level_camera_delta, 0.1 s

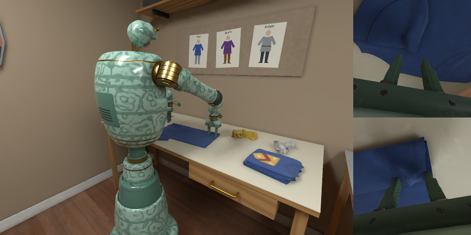R 270 500 1197, 0 100 0, 80 0 -59, 45. L -65 428 1345, 0 100 -1, -18 -1 -98, 36. Base. Camera 1320, 0 29 96, 100 1 0

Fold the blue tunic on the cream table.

R499480499500498499500 L494496488501503500500 B500500500
